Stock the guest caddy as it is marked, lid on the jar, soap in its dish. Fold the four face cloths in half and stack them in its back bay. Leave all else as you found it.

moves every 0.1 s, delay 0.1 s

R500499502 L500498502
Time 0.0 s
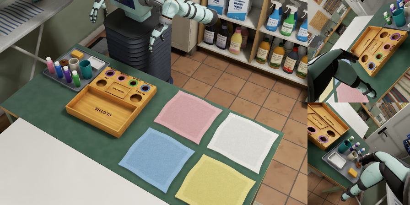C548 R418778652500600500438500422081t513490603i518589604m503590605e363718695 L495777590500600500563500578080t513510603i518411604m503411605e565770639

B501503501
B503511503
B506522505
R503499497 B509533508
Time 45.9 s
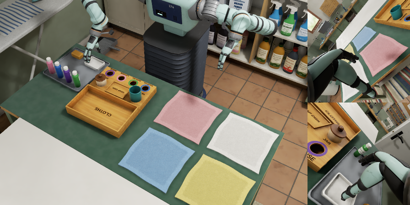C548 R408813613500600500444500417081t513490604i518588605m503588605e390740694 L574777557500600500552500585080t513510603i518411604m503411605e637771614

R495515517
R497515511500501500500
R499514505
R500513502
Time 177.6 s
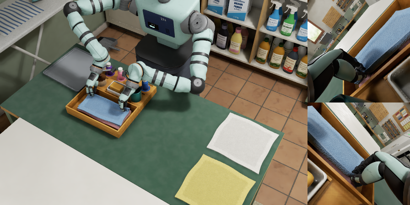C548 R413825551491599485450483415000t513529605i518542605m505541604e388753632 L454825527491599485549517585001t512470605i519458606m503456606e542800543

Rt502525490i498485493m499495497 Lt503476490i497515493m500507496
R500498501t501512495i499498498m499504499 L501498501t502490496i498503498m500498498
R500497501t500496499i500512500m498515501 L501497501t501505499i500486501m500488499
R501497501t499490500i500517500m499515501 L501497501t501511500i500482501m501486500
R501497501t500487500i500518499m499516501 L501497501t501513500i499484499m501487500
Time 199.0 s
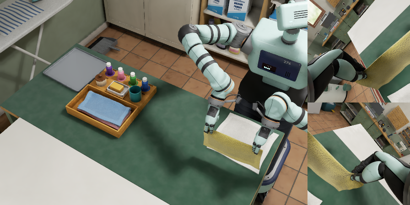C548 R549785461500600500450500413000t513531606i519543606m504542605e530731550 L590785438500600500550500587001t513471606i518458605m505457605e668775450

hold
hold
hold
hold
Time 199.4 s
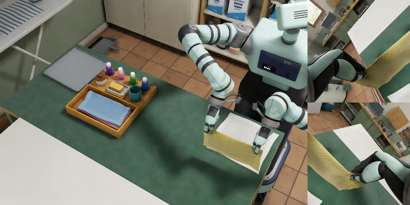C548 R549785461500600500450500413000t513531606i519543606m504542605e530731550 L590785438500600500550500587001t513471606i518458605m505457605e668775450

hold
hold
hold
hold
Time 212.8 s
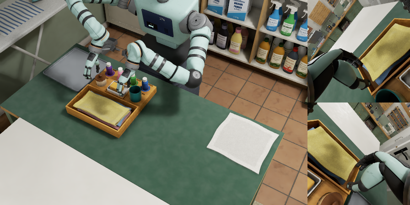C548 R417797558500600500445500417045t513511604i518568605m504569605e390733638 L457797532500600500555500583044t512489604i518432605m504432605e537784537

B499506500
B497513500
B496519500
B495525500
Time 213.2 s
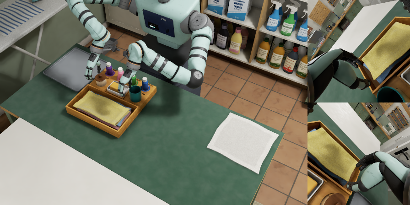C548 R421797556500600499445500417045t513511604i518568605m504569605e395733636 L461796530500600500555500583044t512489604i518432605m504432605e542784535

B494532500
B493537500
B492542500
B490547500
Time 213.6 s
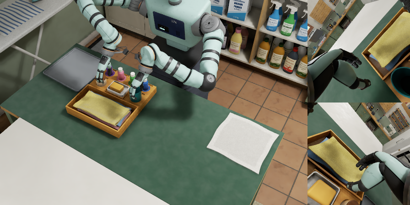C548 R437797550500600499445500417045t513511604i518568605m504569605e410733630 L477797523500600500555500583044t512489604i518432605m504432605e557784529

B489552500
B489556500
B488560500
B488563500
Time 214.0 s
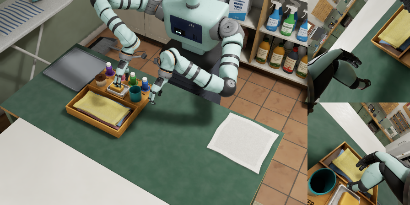C548 R461796540500600499445500417045t513511604i518568605m504569605e433733621 L501796514500600500555500583044t512489604i518432605m504432605e580784519

B487566501
B486567501
B486568500
B487569500
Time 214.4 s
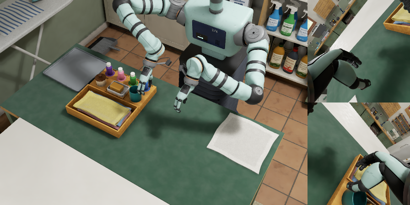C548 R490797529500600500445500417045t513511604i518568605m504569605e462733609 L530797503500600500555500583044t512489604i518432605m504432605e609784508

B487569500
B486569500
B486567500
B487566500
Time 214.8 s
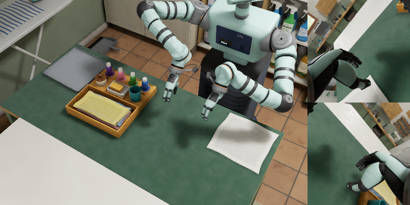C548 R519797517500600500445500417045t513511604i518568605m504569605e491733598 L559797491500600500555500583044t512489604i518432605m504432605e638784497

B488563500
B488560500
B488556500
B489553500
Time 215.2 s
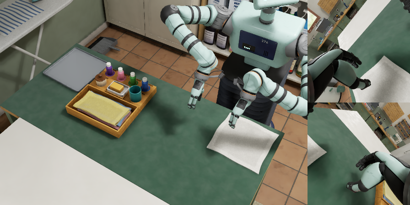C548 R545797507500600500445500417045t513511604i518568605m504569605e517733587 L585797480500600500555500583044t512489604i518432605m504432605e664784486

B491549500
B492544500
B492538500
B493532500
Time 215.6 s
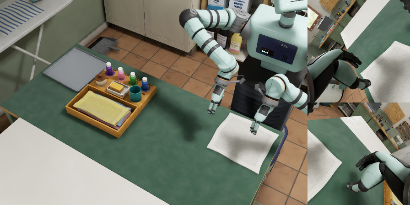C548 R564797499500600500445500417045t513511604i518568605m504569605e536733580 L604797473500600500555500583044t512489604i518432605m504432605e683784479

B495527501
B496521500
B497514500
B498507500
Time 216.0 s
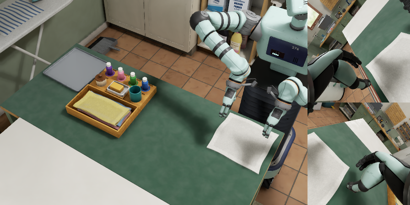C548 R573796495500600500445500416045t513511604i518568605m504569605e545733576 L613797469500600500555500583044t512489604i518432605m504432605e692784475

hold
hold
hold
hold
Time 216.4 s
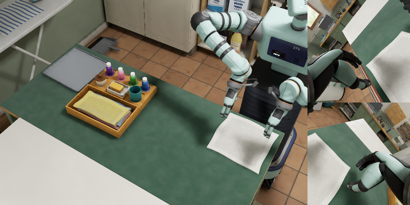C548 R573797496500600500445500417045t513511604i518568605m504569605e545733576 L613797470500600500555500583044t512489604i518432605m504432605e692784475

hold
hold
hold
hold
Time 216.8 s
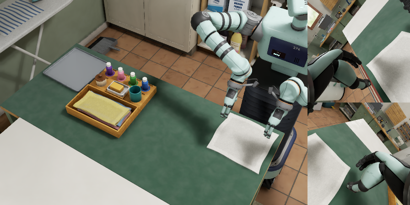C548 R573797496500600500445500416045t513511604i518568605m504569605e545733576 L613797469500600500555500583044t512489604i518432605m504432605e692784475

R500505502 L500504502
R501512502 L501512502
R502518502 L501518502500501500500
R501522503500501500500 L500522502
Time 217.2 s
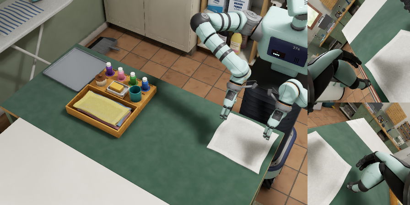C548 R573802496500600500445500416045t513511604i518568605m504569605e545735575 L613802470500600500555500583044t512489604i518432605m504432605e693788476

R501525504 L500525503
R501525504500501500500 L500525503500501500500
R501524504 L500524503
R501524503 L501524503
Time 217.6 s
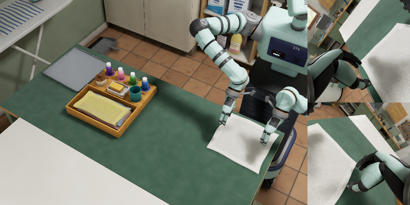C548 R573814497500600500444500417045t513511604i518568605m504569605e544742573 L613814471500600500556500583044t512489604i518432605m504432605e695795479

R501523503500501500500 L501523502
R501522503 L500522501
R501519502 L500519501
R500515501 L501515501500501500500
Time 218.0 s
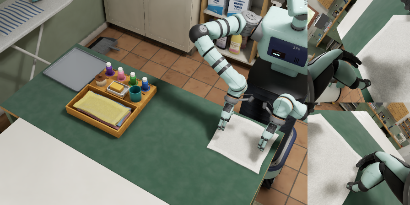C548 R574824498500600500443500418045t513511604i518568605m504569605e544748570 L612824471500600500556500583044t512489604i518432605m504432605e697801481

R500513501 L501513501
R501511501 L501511501
R501509501 L501509501
R501508501 L501508501
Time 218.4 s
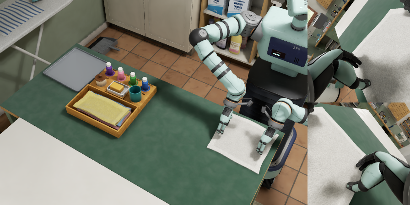C548 R574830498500600500443500418045t513511604i518568605m504569605e544751569 L613830471500600500557500582044t512489604i518432605m504432605e699803483

R500507501 L501507501
R500506501 L500505501
L500502501
hold
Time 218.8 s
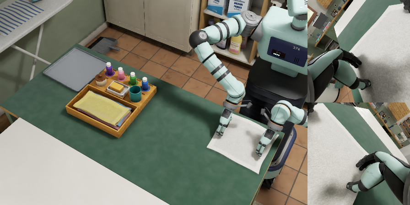C548 R573832498500600500443500418045t513511604i518568605m504569605e544753569 L613832471500600500557500582044t512489604i518432605m504432605e699804483

hold
Rt500503500i500497500m500497500 Lt500497500i500503500m500503500
Rt500505500i500495500m500495500 Lt500495500i500505500m500505500
hold
Ri500495500m500495500 Lt500495500i500505500m500505500
Rt500504500i500495500m500495500 Li500504500m500505500
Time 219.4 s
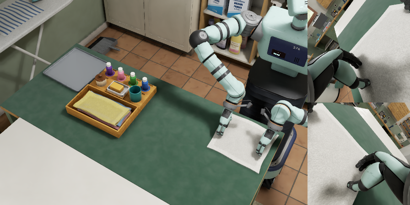C548 R573832498500600500443500418039t513514604i518565605m504565605e544753569 L613832471500600500557500582038t512487604i518436605m504435605e699804483

Rt500504500m500495500 Lt501496500i500505500m500505500
Ri500496500m500495500 Lt501496500i500504500m500505500
Rt500504500i500496500m500495500 Lt500495500i500504500m500505500
Rt500504500i500496500m500495500 Li500504500m500505500
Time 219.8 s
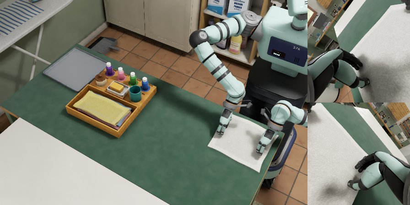C548 R573832498500600500443500418031t513516604i518560605m504560605e544753569 L613832471500600500557500582031t512484604i518441605m504441605e699804483

Rt500504500i500496500m500495500 Lt500495500i500504500m500505500
Rt500504500i500496500m500495500 Lt500495500i500504500m500505500
Rt500505500i500496500m500495500 Lt500494500i500505500m500505500
Ri500496500m500495500 Lt500494500i500505500m500505500
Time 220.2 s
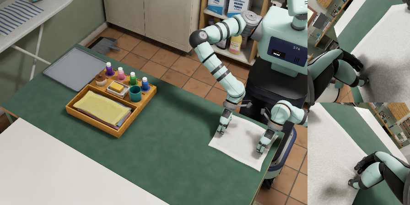C548 R573832498500600500443500418024t513519604i518556605m504554605e544753569 L613832471500600500557500582023t512481605i518445605m504447605e699804483

Rt500505500i500496500m500495500 Lt500494500i500505500m500505500
Rt500505500i500495500m500495500 Lt500494500i500505500m500505500
Rt500505500i500495500m500495500 Lt500493499i500505500m500505500
Rt500506500i500495500m500495500 Lt501492499i500505500m500505500
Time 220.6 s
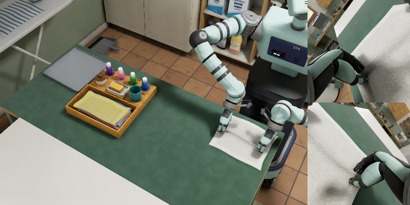C548 R574832498500600500443500418014t513523605i518551605m504549606e544753569 L613832471500600500557500582012t512477605i518451605m504452605e699804483

Rt500506500i500495500m500494500 Li500505500m500505500
Rt500507500i500495500m500494500 Lt500495500i500506500m500505500
Rt500507500i500494500m500494500 Lt500499499i500506499m500506499
Rt500503499i500494499m500494499 Lt500499499i500507498m500503499
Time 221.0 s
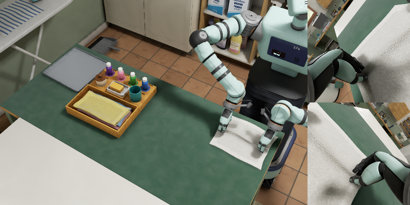C548 R574832498500600500443500418006t513526606i518546606m504543606e544753569 L613832471500600500557500582006t512474605i518455606m504456606e699804483

Ri500493498 Lt501491498i499505498m500503498
Rt500511497i499495498m500497498 Lt502481495i499509496m500506497
Rt501521494i499491497m500494497 Lt503473490i498513493m501508495
Rt503529489i498486493m501492495 Lt503472488i498515492m501509495
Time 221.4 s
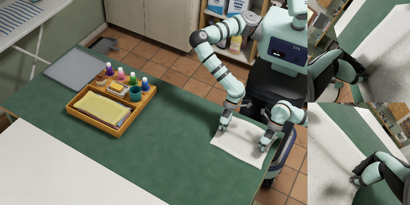C548 R574832498500600500443500418003t513526605i518542605m503541606e544753569 L612832471500600500557500582002t513473605i518459605m503458605e699804483

Rt503530487i498484492m501491494
hold
Lt503474489
Rt503528488
R500501500
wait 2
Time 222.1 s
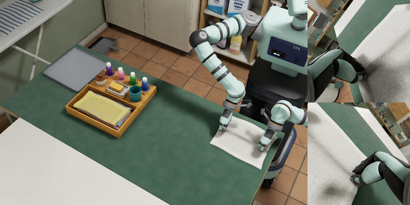C548 R574832498500600500443500418000t513529605i518542605m506541606e544753569 L612832471500600500557500582000t513471605i518458605m505458605e699804483

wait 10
R500497501 L501496500
R500493501 L501492500
R501490500 L501489500
R501487501 L501487501
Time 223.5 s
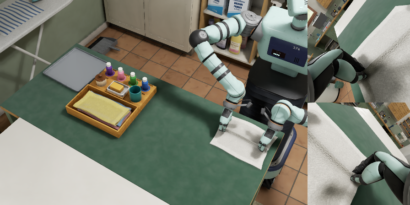C548 R573830498500600500443500418000t513529605i518542605m506542606e544752569 L612830471500600500557500582000t513471605i518458605m505458605e699803483

R501486502 L501487502
R501486501 L501486502
R501482501 L501481501
R500477501 L500477500
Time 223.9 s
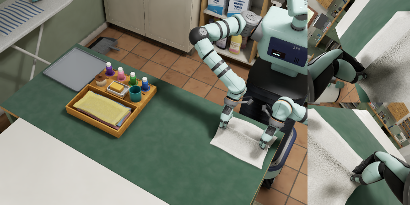C548 R574825498500600500443500418000t513529605i518542605m506542606e544747570 L613825471500600500557500582000t513471605i518458605m505458605e697801481

R500475501 L500475500
R500474501 L501473501
R501473501 L501473501
R501472500 L500473501
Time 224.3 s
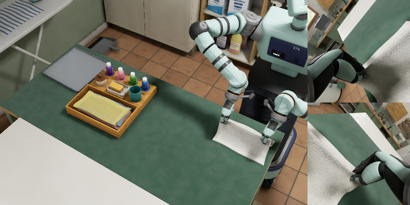C548 R573814498500600500443500418000t513529605i518542605m506542606e544741573 L613814471500600500557500582000t513471605i518458605m505458605e695795479

R499472498 L499472500500499500500
R497472496500499500500 L499471498
R496470494500498500500 L498470495500499500500
R494469492500498500500 L496469493500498500500e489483497
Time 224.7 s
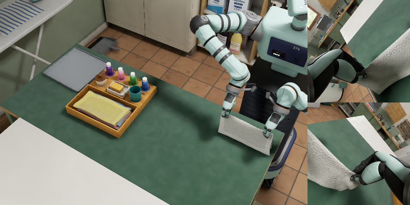C548 R573802496500600500444500417000t513529605i518542605m506542606e545734576 L612802470500600500556500583000t513471605i518458605m505458605e692786476

R493470490500498500500 L495469493500498500500
R493469490 L496470493500498500500
R494469490500498500500 L496470493499498500500
R494470490 L496469493499498500500
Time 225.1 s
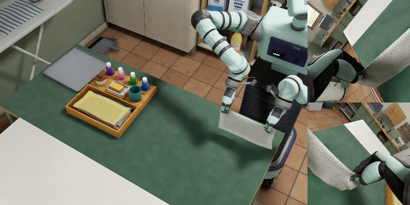C548 R570788492501600500446500416000t513529605i518542605m506542606e547729577 L610788466500600500554500584000t513471605i518458605m505458605e687777474

R494470491499498501500 L496470493500498500500
R495473492499498501500 L496472494500498501500
R496479494 L498478496
R498485496500499500500 L499485498e493495502
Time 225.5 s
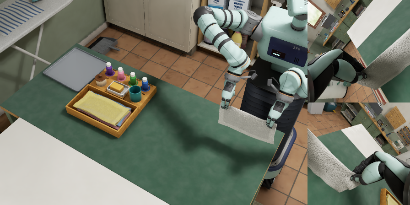C548 R567777487500600500449500414000t513529605i518542605m506542606e549726576 L608776463500600500551500586000t513471605i518458605m505458605e684768474

R499492498 L500492499
R500497500
hold
hold
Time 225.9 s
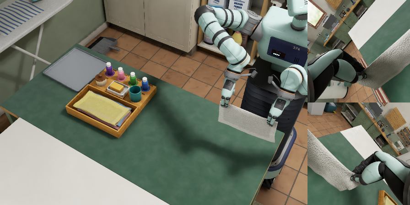C548 R566774486500600500449500414000t513529605i518542605m506542606e549725576 L607774462500600500551500586000t513471605i518458605m505458605e684768474

hold
hold
hold
hold
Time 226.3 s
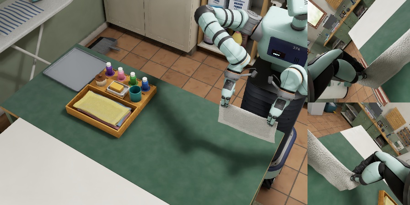C548 R566774486500600500449500414000t513529605i518542605m506542606e549725576 L607774462500600500551500586000t513471605i518458605m505458605e684768474

hold
hold
hold
hold
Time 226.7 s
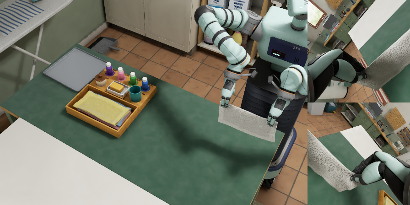C548 R566774486500600500449500414000t513529605i518542605m506542606e549725576 L607774462500600500551500586000t513471605i518458605m505458605e684768474

hold
hold
hold
hold
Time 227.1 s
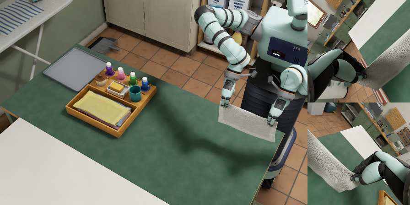C548 R566774486500600500449500414000t513529605i518542605m506542606e549725576 L607774462500600500551500586000t513471605i518458605m505458605e684768474

hold
hold
hold
hold
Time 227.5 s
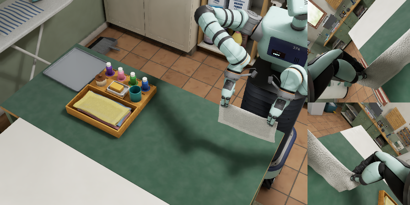C548 R566774486500600500449500414000t513529605i518542605m506542606e549725576 L607774462500600500551500586000t513471605i518458605m505458605e684768474

hold
hold
hold
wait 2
B501496500
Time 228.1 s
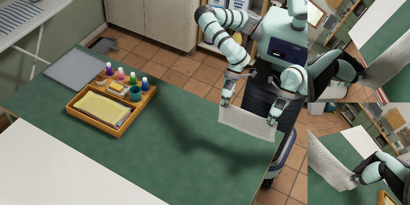C548 R566774486500600500449500414000t513529605i518542605m506542606e549725576 L607774462500600500551500586000t513471605i518458605m505458605e684768474

B502489500
L499498503 B503482500
B504476500
B506470500
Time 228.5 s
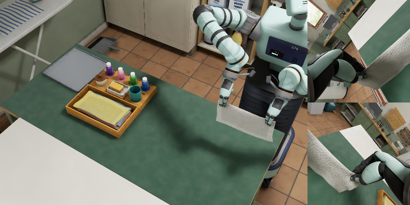C548 R562774488500600500449500414000t513529605i518542605m506542606e542725579 L603774464499600500551500586000t513471605i518458605m505458605e677767477

B507464500
L500499501 B508459500
B509454500
B509449500
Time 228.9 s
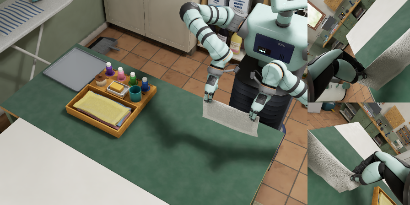C548 R546774495500600500449500414000t513529605i518542605m506542606e525725586 L587774471499600500551500586000t513471605i518458605m505458605e660768484

B510444500
B511441500
B512438500
B512435500
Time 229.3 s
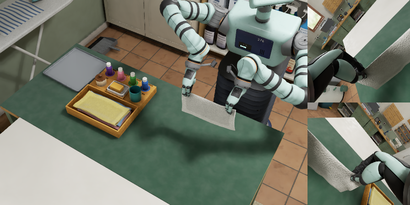C548 R521774505500600500449500414000t513529605i518542605m506542606e501725596 L562774481500600500551500586000t513471605i518458605m505458605e635768494

B512433500
B513432500
B513431500
B513430500
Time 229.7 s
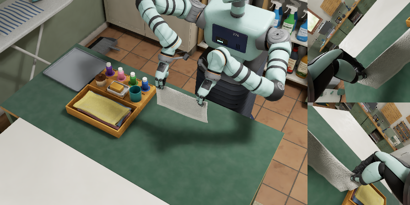C548 R493774516500600500449500414000t513529605i518542605m506542606e472725608 L534774492500600500551500586000t513471605i518458605m505458605e606768506

B513431500
B513432500
B512434500
B512436500
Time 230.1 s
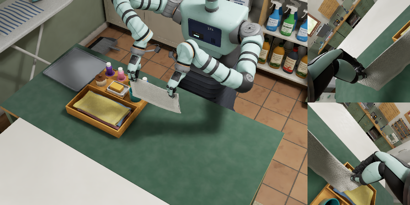C548 R463774528500600500449500414000t513529605i518542605m506542606e443725620 L504774504500600500551500586000t513471605i518458605m505458605e578768518

B512439500
B511442500
B510447500
B509451500
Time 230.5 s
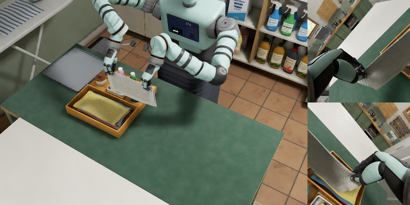C548 R438774539500600500449500414000t513529605i518542605m506542606e418725630 L479774515500600500551500586000t513471605i518458605m505458605e553768528

B508455500
B507461501
B506467500
B505472500
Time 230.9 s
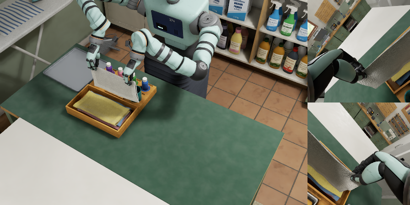C548 R420774546500600500449500414000t513529605i518542605m506542606e402725637 L461774522500600500551500586000t513471605i518458605m505458605e536768535

B504479500
B503485500
B502492500
hold
